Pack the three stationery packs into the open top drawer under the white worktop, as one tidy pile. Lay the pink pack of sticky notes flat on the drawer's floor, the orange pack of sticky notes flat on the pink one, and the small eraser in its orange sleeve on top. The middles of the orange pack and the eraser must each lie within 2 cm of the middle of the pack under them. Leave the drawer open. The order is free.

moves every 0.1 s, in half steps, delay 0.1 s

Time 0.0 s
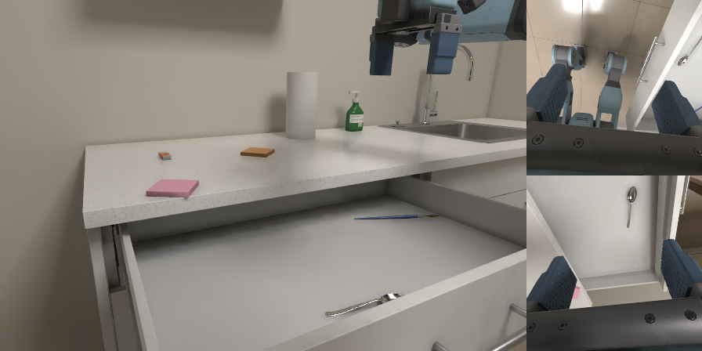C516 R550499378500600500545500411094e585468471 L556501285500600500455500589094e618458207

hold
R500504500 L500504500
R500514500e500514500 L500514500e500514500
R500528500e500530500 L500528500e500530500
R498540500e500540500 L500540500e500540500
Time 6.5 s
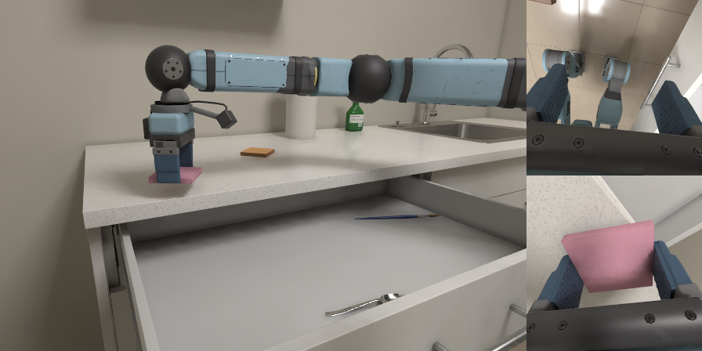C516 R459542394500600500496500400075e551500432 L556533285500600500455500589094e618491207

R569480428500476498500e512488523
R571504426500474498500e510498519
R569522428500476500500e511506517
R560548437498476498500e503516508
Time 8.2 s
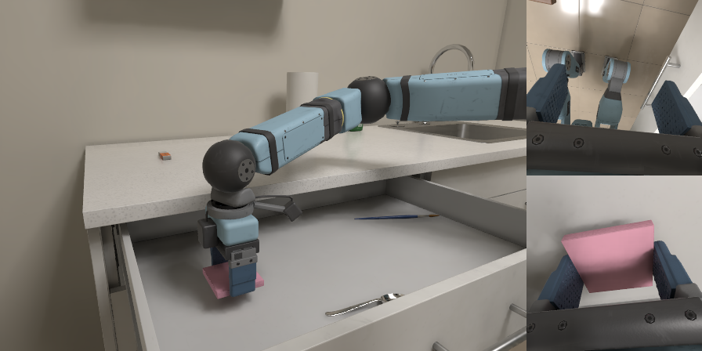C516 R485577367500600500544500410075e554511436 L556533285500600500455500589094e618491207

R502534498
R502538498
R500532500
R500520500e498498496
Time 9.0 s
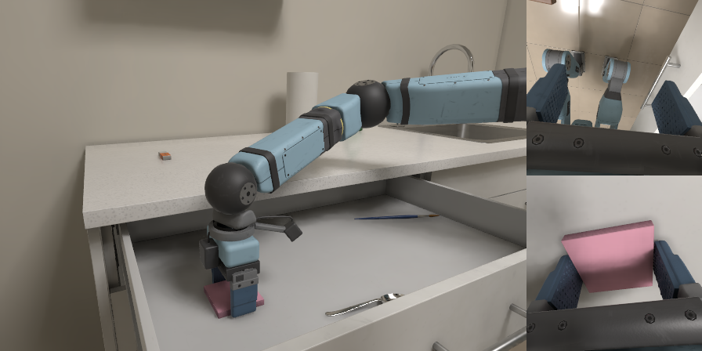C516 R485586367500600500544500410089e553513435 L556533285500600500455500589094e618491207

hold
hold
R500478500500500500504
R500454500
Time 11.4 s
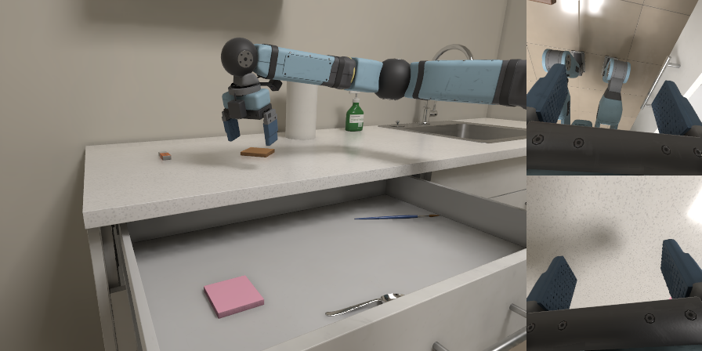C516 R492534444514597521585500448094e578500466 L556533285500600500455500589094e618491207

R506502611508482497500
R507504609508482497500
R507508607508484497500
R505516601508486499500
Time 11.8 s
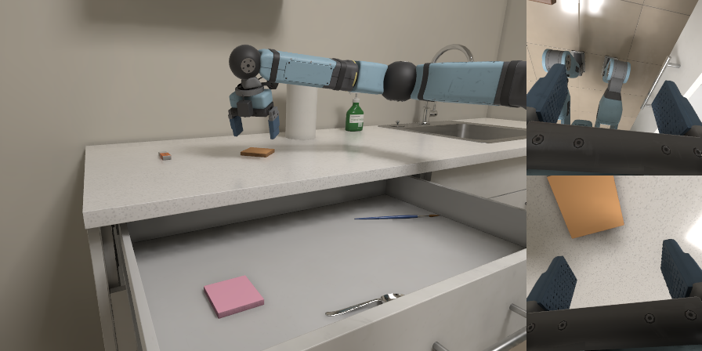C516 R493535469513595528591500459094e585501471 L556533285500600500455500589094e618491207

R504526573506490499500
R502532544
R500522518502498500500
hold
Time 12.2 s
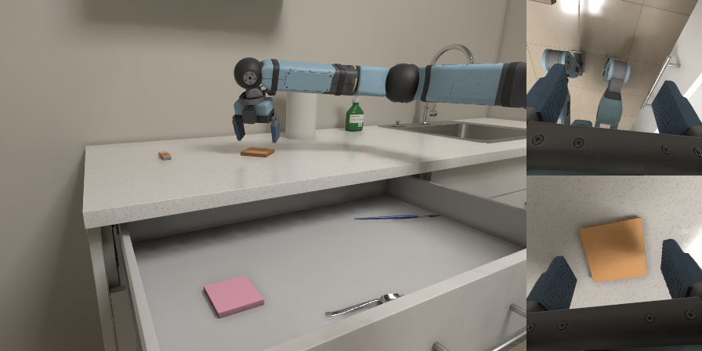C516 R494541483512594532594500465094e588502474 L556533285500600500455500589094e618491207

R500500498
hold
hold
R500500500
R500508502
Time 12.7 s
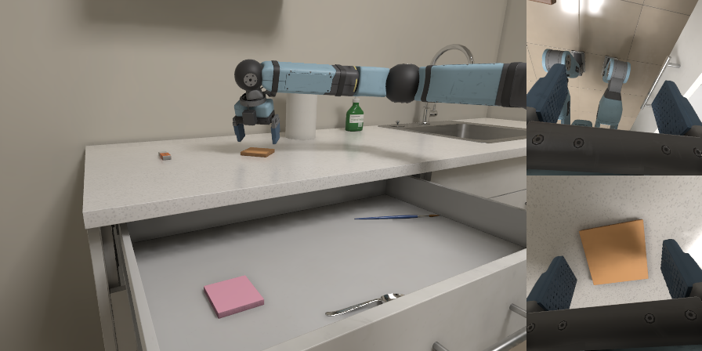C516 R494541483512594532594500465094e589502474 L556533285500600500455500589094e618491207

R502522504
R501530506
R500530504
R500524502
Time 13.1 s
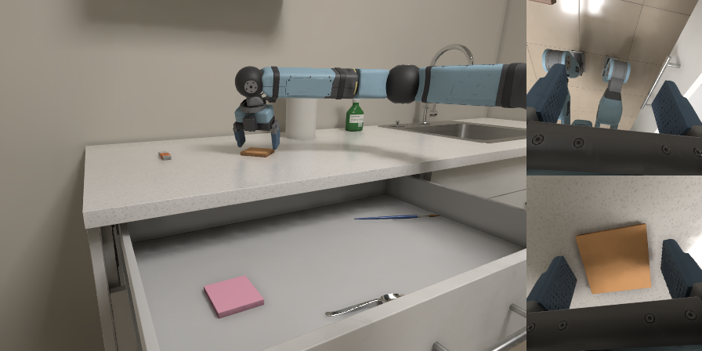C516 R494546484512594532594500465094e589503474 L556533285500600500455500589094e618491207

R500514500
R500506500
hold
hold
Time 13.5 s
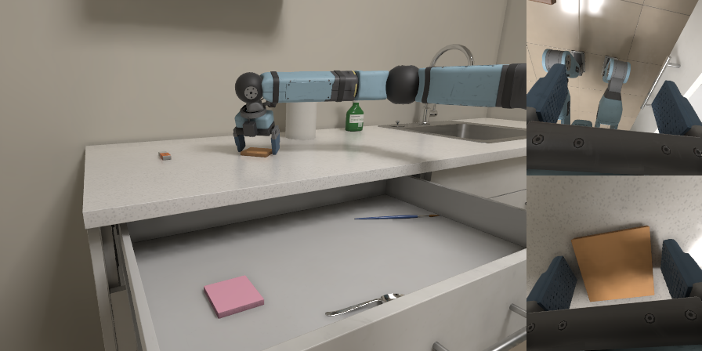C516 R494549484512594532594500465094e589503474 L556533285500600500455500589094e618491207

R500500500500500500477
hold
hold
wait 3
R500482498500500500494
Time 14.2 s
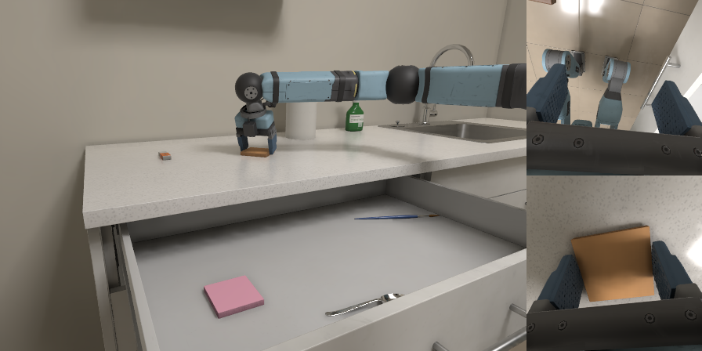C516 R494549484512594532594500465075e589503474 L556533285500600500455500589094e618491207

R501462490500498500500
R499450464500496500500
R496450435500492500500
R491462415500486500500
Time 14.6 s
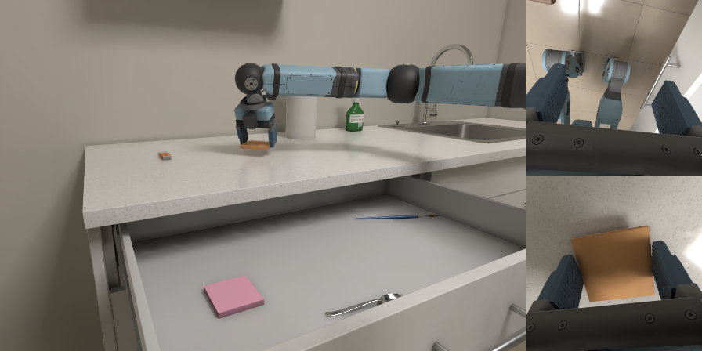C516 R494542480511594532594500467076e589502474 L556533285500600500455500589094e618491207

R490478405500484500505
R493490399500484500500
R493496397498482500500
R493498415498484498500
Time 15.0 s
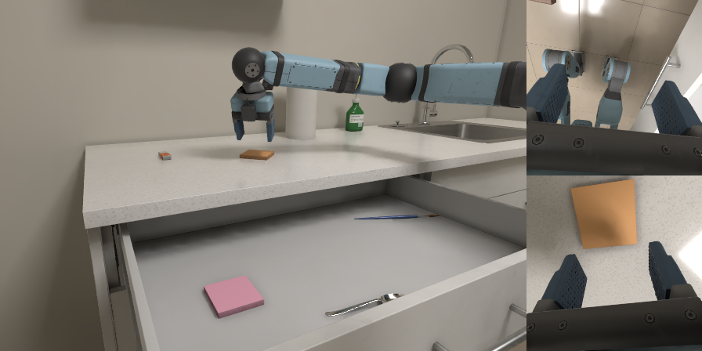C516 R493536460507594534598501478071e585502471 L556533285500600500455500589094e618491207

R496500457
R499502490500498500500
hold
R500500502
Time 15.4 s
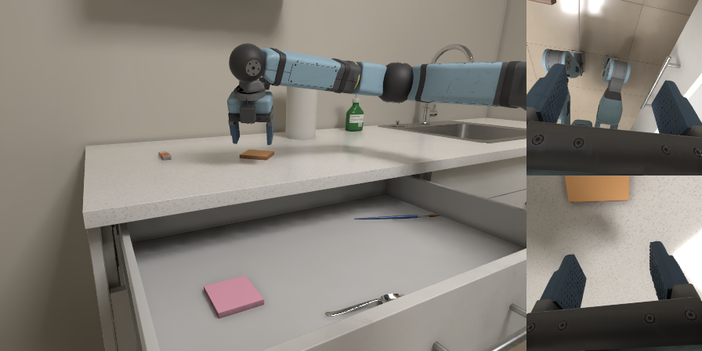C516 R491536448505594534599500485071e582502469 L556533285500600500455500589094e618491207

R500500502500500500523
R503502514
R505504535500502500500
R507506555500508500500
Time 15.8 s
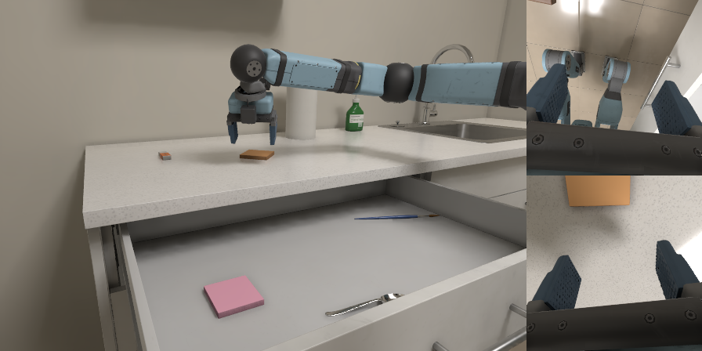C516 R492536451505594534599500485093e583502470 L556533285500600500455500589094e618491207

R508508569500512500500
R507512577500514500500
R508516573500514500500
R507516559500508500500
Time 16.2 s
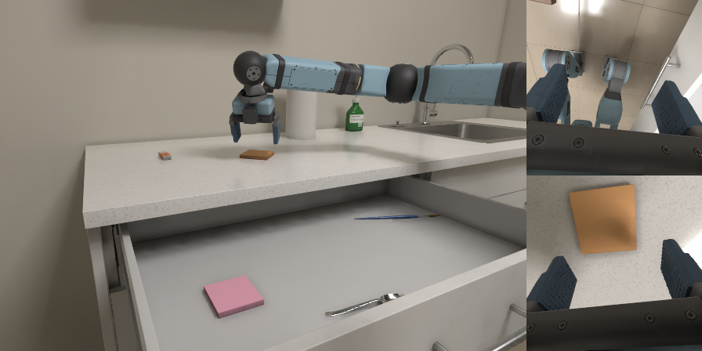C516 R494538466508594533597500476094e587502473 L556533285500600500455500589094e618491207

R506514543500504500500
R502508520
hold
hold
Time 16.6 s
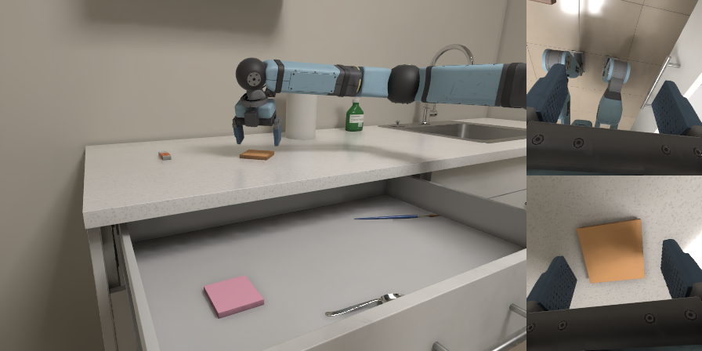C516 R495541474509594533596500473094e589503474 L556533285500600500455500589094e618491207

hold
R500502502
R499514506500502500500
R499526508500506500500
R499532508
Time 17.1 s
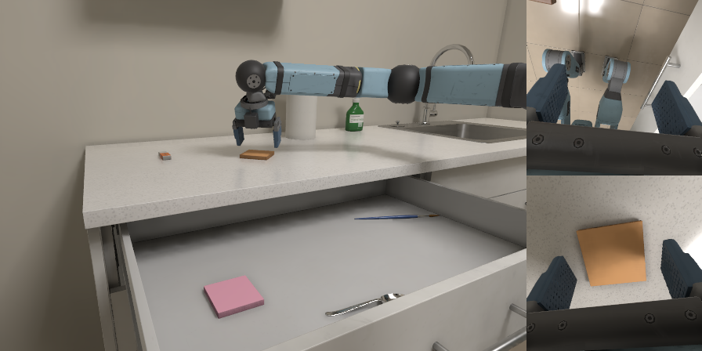C516 R495543474510594533596500472094e589503474 L556533285500600500455500589094e618491207

R497530506
R500520502
R500510500
R500504500
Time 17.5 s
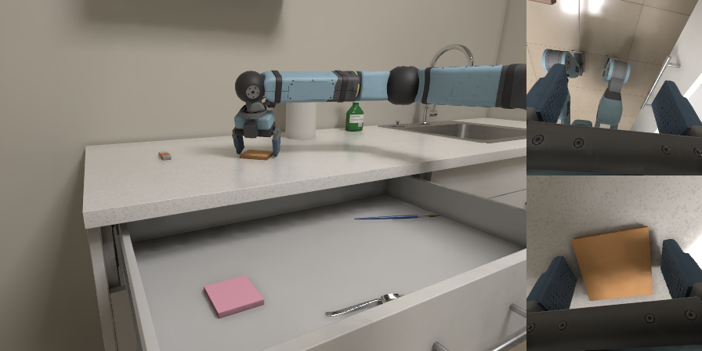C516 R494548475510594533596500471094e589503474 L556533285500600500455500589094e618491207

hold
R500500498500500500477
hold
hold
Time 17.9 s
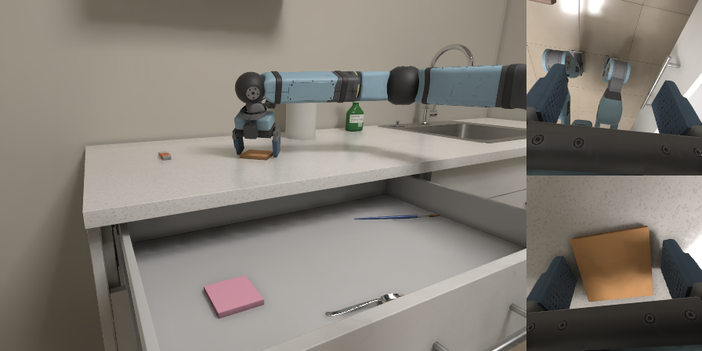C516 R494549475510594533596500471086e589504474 L556533285500600500455500589094e618491207

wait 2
R500500502500500500494
hold
R500500500
hold
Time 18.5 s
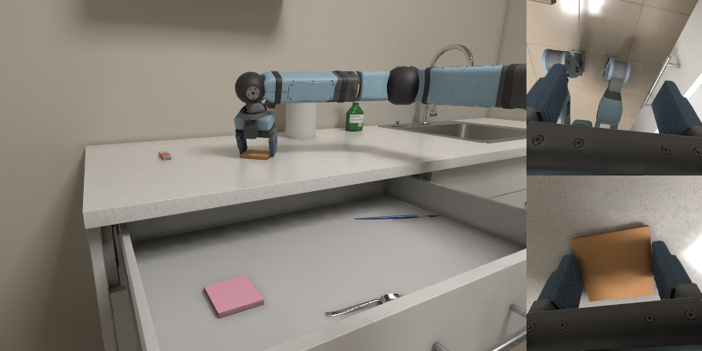C516 R494549475510594533596500471075e589504474 L556533285500600500455500589094e618491207

R500496498
R500480498
R499462490
R497452462500496500500
R494450433500492500500
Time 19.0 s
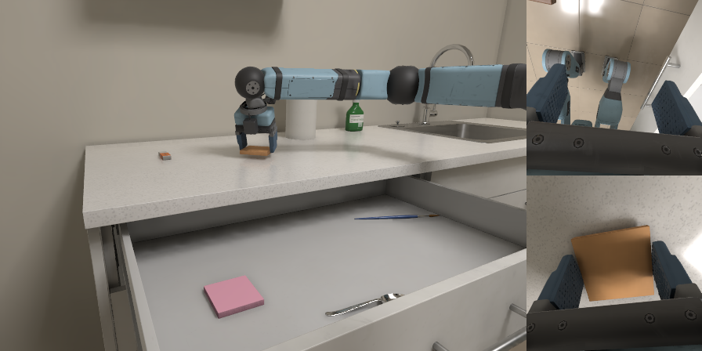C516 R494544474510594533596500471075e589503474 L556533285500600500455500589094e618491207

R492462413500486500500
R493476401500482500500
R491490397500482500500
R491496397500482498500e468494475 Le500502500
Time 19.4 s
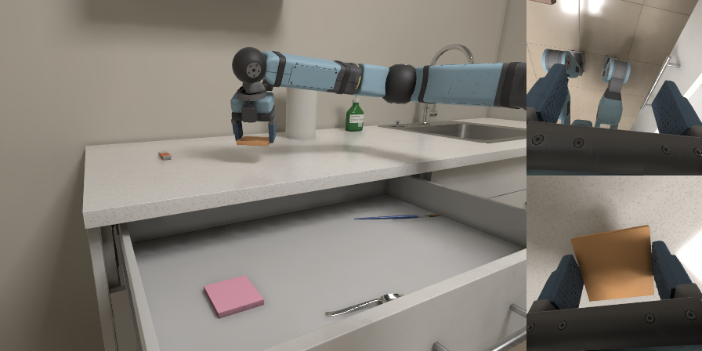C516 R493536456506594534598500481075e584503471 L556533285500600500455500589094e618491207

R491500395500482498500e466492473
R491498397500482500500
R491500395498482500500
R491500395498482500500
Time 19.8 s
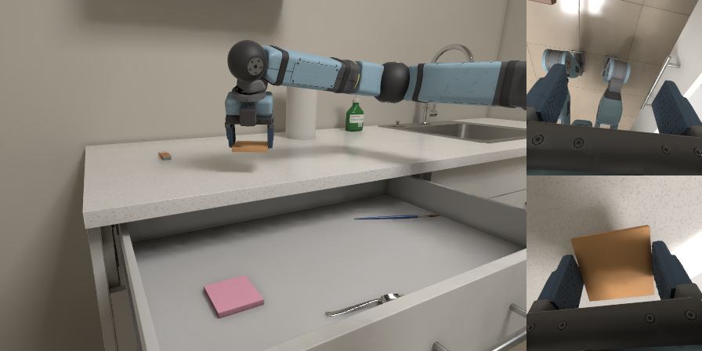C516 R490535433502594535600500494075e577502465 L556533285500600500455500589094e618491207

R491502395500480500500
R491500395500480500500
R491500397500482500500e458494452 Le500502500
R491502397500482500500e458492448
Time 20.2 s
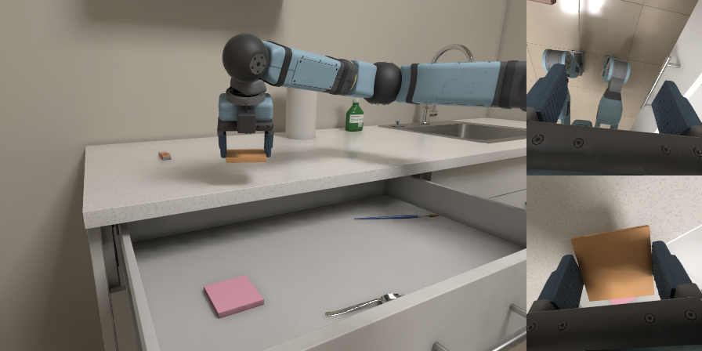C516 R488535409497594534600500509075e567502456 L556533285500600500455500589094e618491207

R491510397500482500500e459500446
R491522399498482500500e463506445
R492542407498480500500e466510449
R493558419500480500500
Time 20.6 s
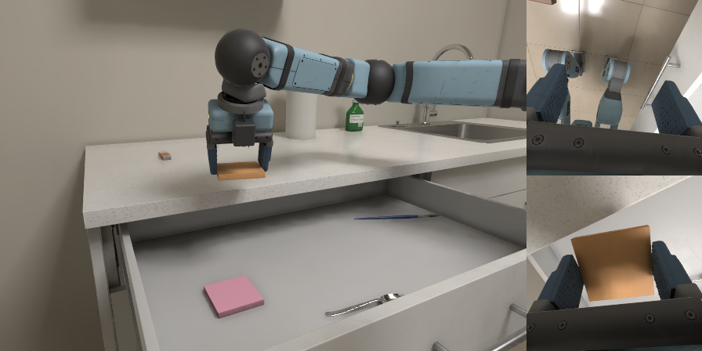C516 R486538386492594533597500523075e558502443 L556533285500600500455500589094e618491207

R494576435500482500500
R494590451500482502500
R497596470498484502500
R498594482498486500500
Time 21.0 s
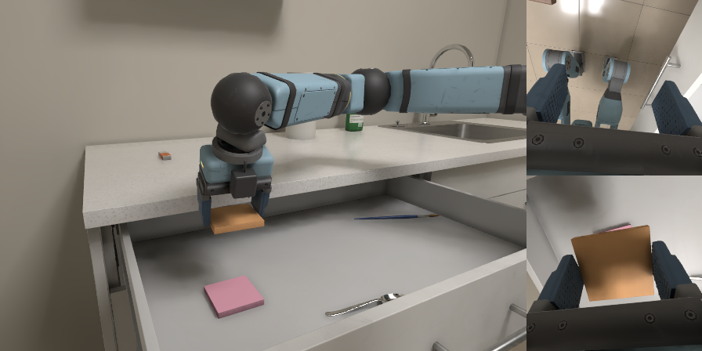C516 R485554371487594532593500537075e553508434 L556533285500600500455500589094e618491207

R501580492500490500500e497524490
R500560498e499514494
R500530500
hold
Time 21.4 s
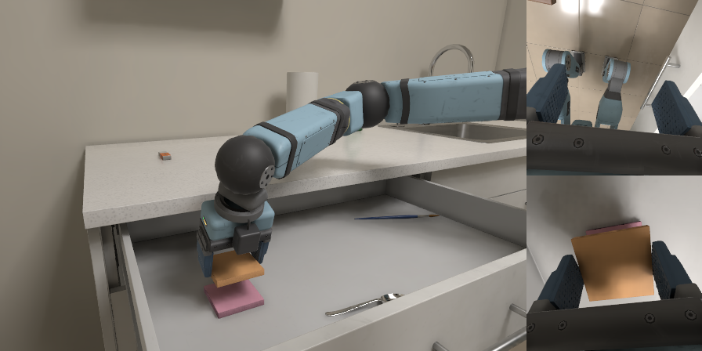C516 R484572368485594531590500544075e552513432 L556533285500600500455500589094e618491207

hold
hold
hold
hold
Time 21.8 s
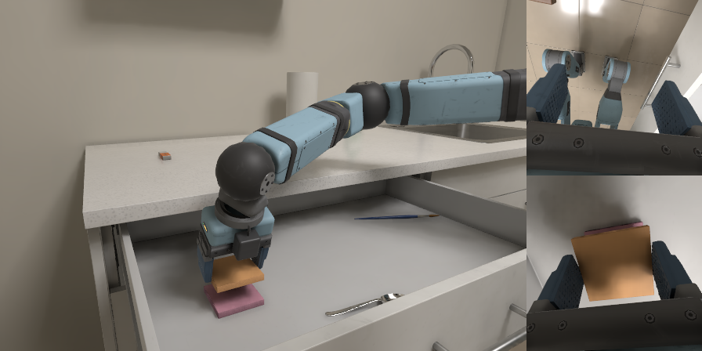C516 R484573368485594531590500544075e552514432 L556533285500600500455500589094e618491207

R502518500
R502534500
R500538500
R500532500
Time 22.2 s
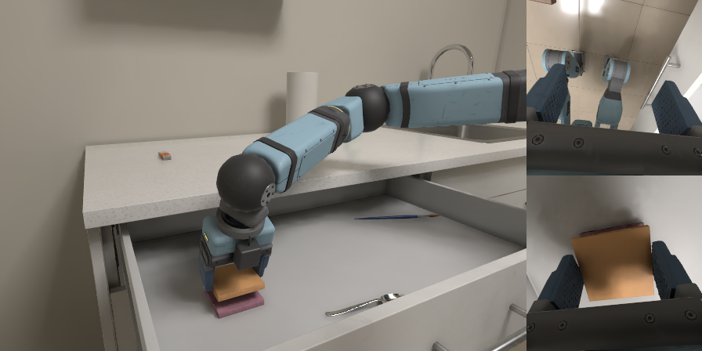C516 R484578368485594531590500544075e552515432 L556533285500600500455500589094e618491207

R500522500
R500512498500500500515
hold
R500504500
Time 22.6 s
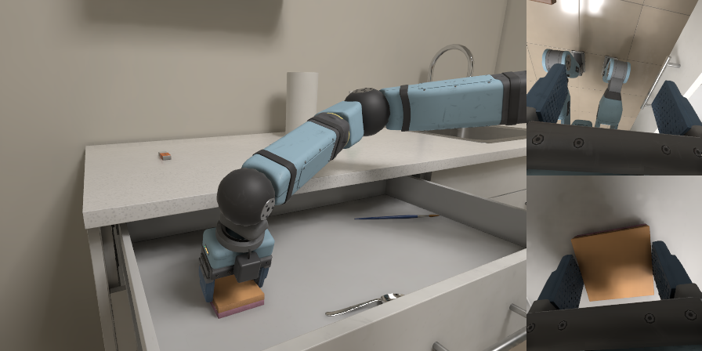C516 R485582368485594531590500544085e552517431 L556533285500600500455500589094e618491207

hold
hold
hold
R500480500500500500504
R500458500
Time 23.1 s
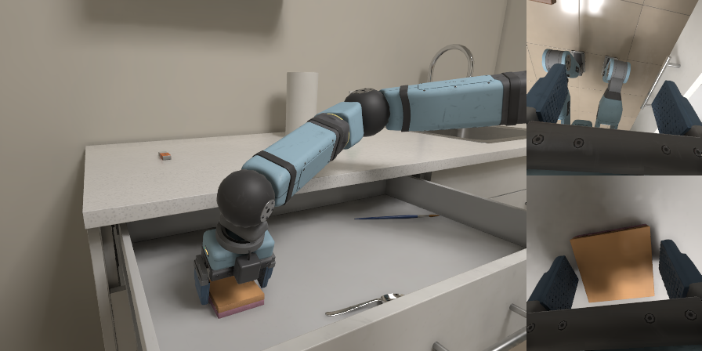C516 R484582368485594531590500544090e552517431 L556533285500600500455500589094e618491207

R500434500
R500416502502500500500e499462508
R497404506506498503500
R493400509510498505500
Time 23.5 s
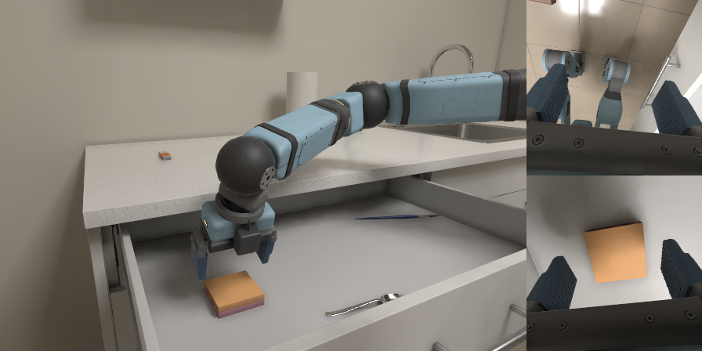C516 R484569369485594531590500544094e552512433 L556533285500600500455500589094e618491207

R488402521512498505500
R483406535512498505464
R474416550511498507500
R466428563511498507500
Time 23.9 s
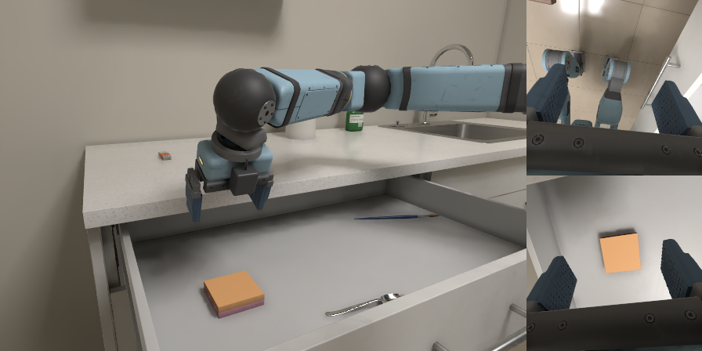C516 R482547373481590538589500546093e553504434 L556533285500600500455500589094e618491207

R459448575512496505500
R455466582512496505500e512480521
R452482588511498507500
R452490590511498507500
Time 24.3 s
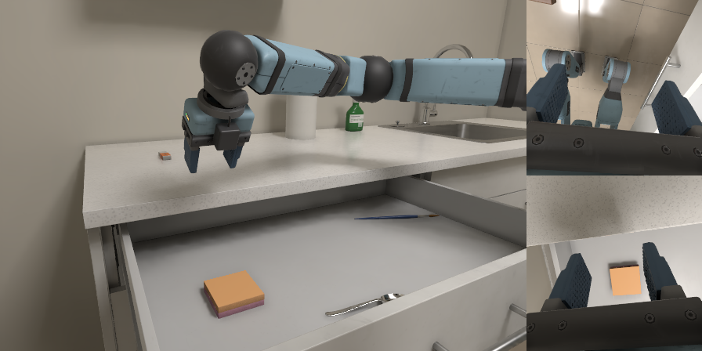C516 R473534390476586546588499548058e555499439 L556533285500600500455500589094e618491207

R452498592511498507500
R450500592511498507500
R452500592511496507500
R452498590513496507500e505496508
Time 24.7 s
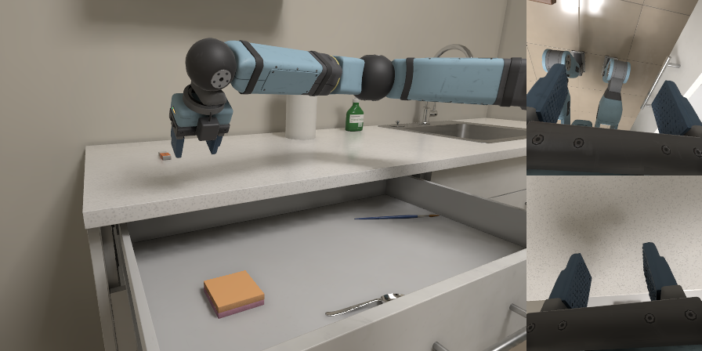C516 R463533410471580552587500549058e558499443 L556533285500600500455500589094e618491207

R452498590513498509500e505492506
R450498590511498509500
R450500590511496507500
R450500590511496507500
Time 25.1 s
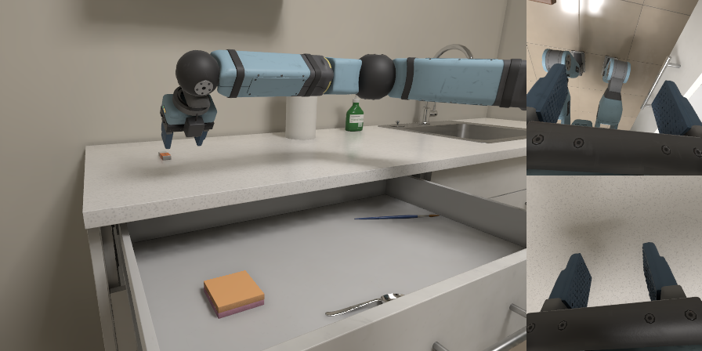C516 R452532431466573559586500551058e559499445 L556533285500600500455500589094e618492207

R452502588511496509500
R452504586511496509500
R452508586509498507500
R455516580509498507500
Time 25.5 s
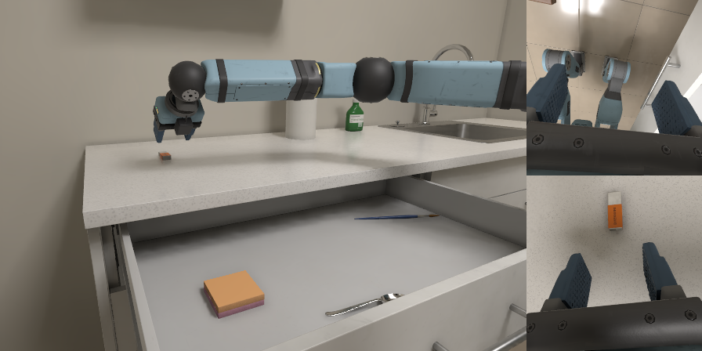C516 R441533451461566564585500553058e557501442 L556533285500600500455500589094e618492207

R467526557
R481532532504498502500
R491522513e493502489
Re498494496
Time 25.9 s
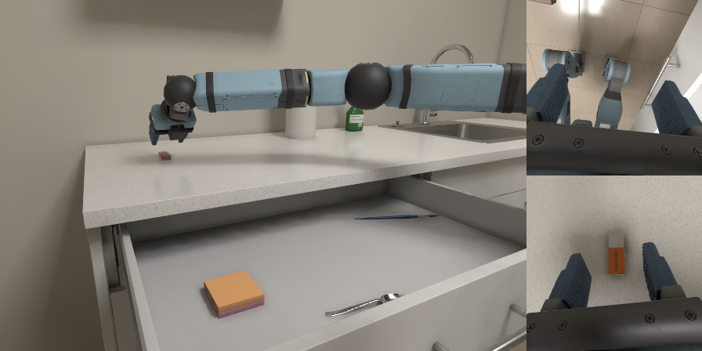C516 R434538465458562566584499554058e554504436 L556533285500600500455500589094e618492207

hold
hold
hold
hold
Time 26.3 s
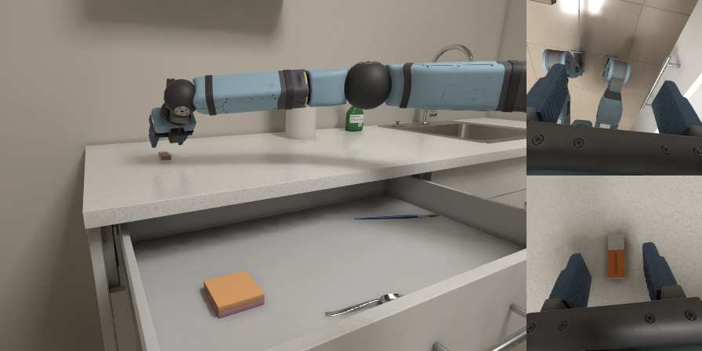C516 R434538465458561567584500554058e553503436 L556533285500600500455500589094e618491207

R495514506500502500500
R491528513
R491534511500502500500
R493532509
